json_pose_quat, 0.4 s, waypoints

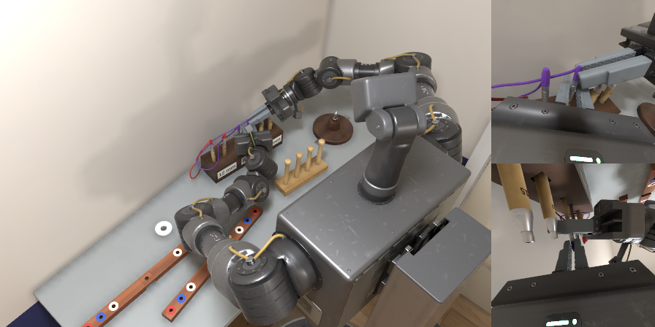R 602 -185 151, 25 88 -41, -96 28 0, 7. L 626 -188 111, 86 -48 -18, -49 -87 0, 13. Base. Camera -200 540 1246, 48 -42 -77, -65 -76 1
{"right": {"position": [0.602, -0.185, 0.151], "rotation": [0.436, -0.505, 0.670, 0.327], "gripper": 0.007}, "left": {"position": [0.626, -0.188, 0.111], "rotation": [0.161, 0.742, -0.194, 0.621], "gripper": 0.013}, "base": [0.000, 0.000, 0.000]}

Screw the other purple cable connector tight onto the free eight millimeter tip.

{"right": {"position": [0.603, -0.184, 0.150], "rotation": [0.436, -0.504, 0.670, 0.326], "gripper": 0.000}, "left": {"position": [0.607, -0.174, 0.111], "rotation": [0.162, 0.742, -0.194, 0.621]}}
